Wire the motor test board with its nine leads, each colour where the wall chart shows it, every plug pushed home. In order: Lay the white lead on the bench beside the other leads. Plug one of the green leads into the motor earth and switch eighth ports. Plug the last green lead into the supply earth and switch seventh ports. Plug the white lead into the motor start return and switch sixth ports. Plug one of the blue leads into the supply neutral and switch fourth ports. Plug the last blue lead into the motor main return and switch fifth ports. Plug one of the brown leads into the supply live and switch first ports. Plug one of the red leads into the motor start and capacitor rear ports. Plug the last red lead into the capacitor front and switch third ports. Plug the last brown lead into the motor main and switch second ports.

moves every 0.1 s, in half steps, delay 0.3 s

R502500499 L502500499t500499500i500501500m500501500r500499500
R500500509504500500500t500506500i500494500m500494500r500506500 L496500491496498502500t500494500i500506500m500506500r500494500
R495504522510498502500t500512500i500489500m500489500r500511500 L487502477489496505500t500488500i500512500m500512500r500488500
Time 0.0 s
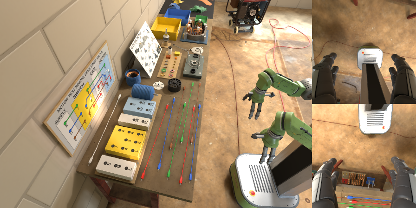C550 R643730431500600500494500400126t518426647i518574647m482574647r482426647e715695436 L635730362500600500506500600126t518574647i518426647m482426647r482574647e703695338

R485506549522494505500t500511500i500489500m500489500r500511500e491516500 L470504450477494513500t500489500i500511500m500511500r500489500e498500501
R476506577537492505500t500509499i500490499m500490499r500510499 L452502421465490521500t500491500i500511500m500511500r500489500
R467498599549488506500t500506500i500489500m500489500r500511500 L438492396455488527500t500494500i500511500m500511500r500489500
R460488613558484506500t500505500i500489500m500489500r500511500 L431478380446486532500t500495500i500511500m500511500r500489500
R459476616563484504500t500505500i500488500m500488500r500512500 L430462378443486533500t500495500i500511500m500511500r500489500
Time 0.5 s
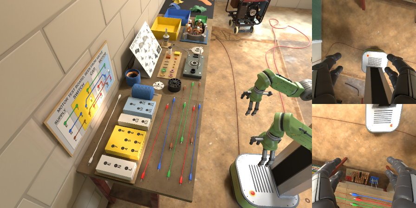C550 R640731442497599516498516401105t518440647i518560647m482560647r482440647e713698436 L628731351492598484500516599104t518560647i518440647m482440647r482560647e702696338

R457464611563482504500t500507500i500489500m500489500r500511500 L433446384442486536500t500493500i500511500m500511500r500489500
R454450601563480502500t500508500i500489500m500489500r500511500 L438432394442490536500t500492500i500511500m500511500r500489500
R452440591564478501500t500508500i500488500m500488500r500512500 L442420404442492536500t500492500i500511500m500511500r500489500
R450432578564476499500t500509500i500488500m500488500r500512500 L444412418444494535500t500491500i500512500m500512500r500488500
R446424565560476496500t500509500i500488500m500488500r500512500 L448404431445498534500t500491500i500512500m500512500r500488500
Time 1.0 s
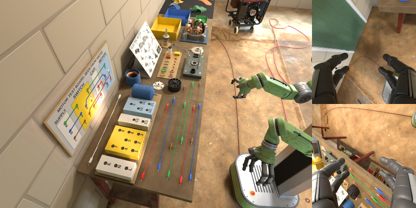C550 R628723473489576565512566425077t518450647i518543647m482543647r482457647e708703435 L608719318470572437478558578077t518550647i518457647m482457647r482543647e697702339

R444420550559476494500t500509500i500488500m500488500r500512500 L450398446446502532500t500491500i500512500m500512500r500488500
R441416539561474494500t500511500i500487500m500487500r500513500 L451394461446504532500t500489500i500513500m500513500r500487500
R439416526560474492500t500512500i500487500m500487500r500513500 L451396476448508531500t500488500i500513500m500513500r500487500
R436418514558474491500t500512500i500494500m500494500r500506500 L453396489451512527500t500487500i500506500m500506500r500494500
R433420503557474489500t500513500i500495500m500495500r500505500 L453398504452514525500t500487499i500505499m500505499r500495499
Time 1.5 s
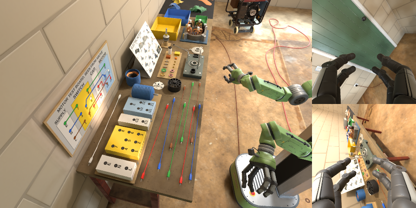C550 R613702491474532591528593476044t518465647i518525647m482525647r482475647e702707435 L593692300456522413455578543044t518535647i518475647m482475647r482525647e691706340

R431422490556472487500t500504500i500497499m500497499r500503499 L450402517453518522500t500494498i500509497m500509497r500491497
R430428477554472484500t500512496i500480492m500480492r500520492 L447410529454522519500t500482492i500529486m500529486r500471486
R428434469554472484500t500503500i500499500m500499500r500501500 L447418538456524518500t500496501i500499501m500499501r500501501
R427440461554472484500t500507498i500494498m500494498r500506498 L447426547458526515500t500501503m500491504r500509504
R427448452552474480500t500500501i500509503m500509503r500491503 L447436556460528510500t500504504
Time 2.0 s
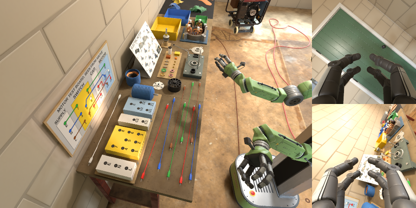C550 R593680491453490588539587531015t518481646i518512645m482512645r482488645e697708436 L578664302445475421441580516007t518516644i518493643m482493643r482507643e684707341

R428458445552474478500t500500501r500494502 L444446564463530506500
R428466441552472478500m500506502 L442456569464534503500i500498500
R431476437550472479500 L441468572466534498500
R432486435549472477500 L442480574468534493500t500500499
R436494433550474475500 L442492575471536489500
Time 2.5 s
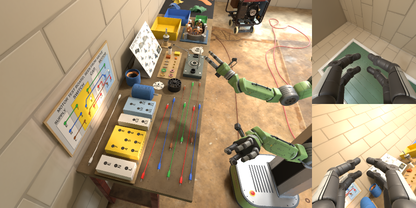C550 R572666477430464562540552575014t518484646i518515646m482515646r482485646e691708436 L562647319431446451436577504016t518516647i518484647m482485647r482515647e677708341

R439502431550474475500 L442504575474536486500
R443512434548474475500 L443514573476536482500
R445520435545474474500 L447522571479534479500
R451528437545474473500 L450532568480534476500
R459532440545474473500 L453542564482532471500
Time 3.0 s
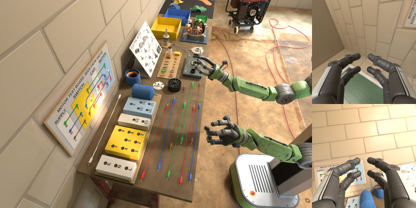C550 R553666459411462526527504596015t518484647i518516646m482515647r482485647e685706437 L545647340416446490446584502016t518516646i518484646m482484647r482516647e670707340

R465538444545474473500e486484504 L456550558485530467500e485452496
R469544448545474473500 L463556553486530465500
R473550455545474473500 L469562547487528462500
R480554461543474473500 L472570539490524459500
R487554467543476473500 L478570534491520458500
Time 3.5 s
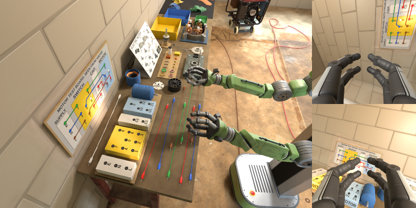C550 R540678441402485490497457590015t518484646i518516646m482515647r482485647e679700439 L531662360406475524474597500016t518516646i518484646m482484647r482516647e665698340

R492554473542476472500 L486570526492518455500
R500552480540476472500 L493572519494514454500
R505554487540476472500 L501572513493510452500
R511554495540474472500 L508572507492508451500
R516550501538474473500 L513568500492506451500e472470497
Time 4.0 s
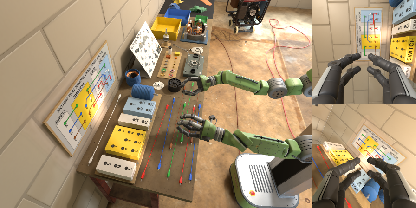C550 R537692433406515470468432567015t518484646i518516646m482515647r482485647e672696441 L526681367409511539510599495016t518516646i518484646m482484647r482516647e660685339

R520546506538474473500e481484507 L521566493492502451500e471484498
R526542512538474473500 L527562487492500451500e471488498
R532540521537474474500 L534556482492496451500e471488500
R534534526537474474500 L537550476492494451500e471486500
R539530531537474474500e482478508 L544544471491492451500e471484500
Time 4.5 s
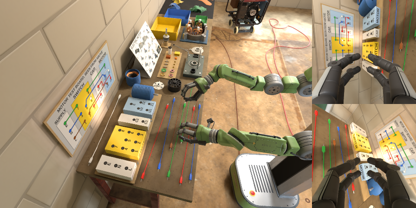C550 R542708434422550461439426528015t518484646i518516646m482515647r482485647e665691444 L530702367425553541553584487016t518516646i518484646m482484647r482516647e654679339

R541522536535472475500e483488506 L549536468487488453500e474478501
R544518543534472473500 L554532464485486454500e475480503
R545508550535472475500 L555522461483486455500e474482501
R547504553535472475500e485474507 L557512456482484457500e474482501
R549500557532470474500 L559506452481482458500e477482502
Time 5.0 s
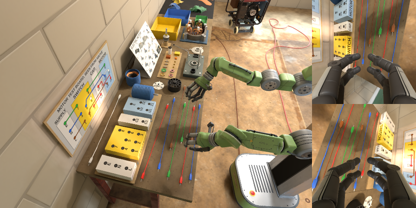C550 R553716443447578466421440488015t518484646i518516646m482515647r482485647e660685448 L543714358453584528585552487016t518516646i518484646m482484647r482516647e649675339

R547492558530472475500e476472511 L556500454480484463500e477482502
R541486554526476481500 L549492457481486469500e479478503
R533488542519482484500e489486505 L540492468485488476500e484484503
R522488527513488490500 L526490479489492485500e488488503
R513496514508492494500 L515496489494496492500e490494502
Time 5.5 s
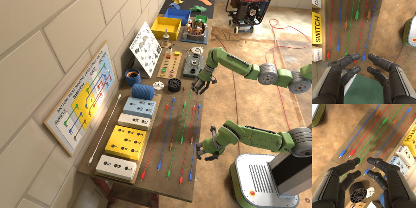C550 R566717459472594481419466453015t518484646i518516646m482515647r482485647e655678451 L558717345483598506598518496016t518516646i518484646m482484647r482516647e645671339

hold
L504500500
Re501460497
Re502460499
Re502460499
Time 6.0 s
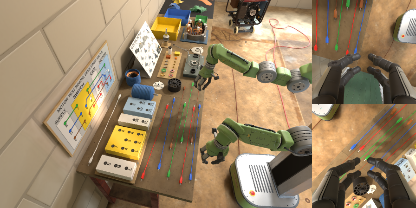C550 R568715463478597485420474445015t518484646i518516646m482515647r482485647e654676452 L561715342489599500599511499016t518516646i518484646m482484647r482516647e644670339

hold
R505496497 L504498500
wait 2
Re501460497 L504498498
Re501460497
hold
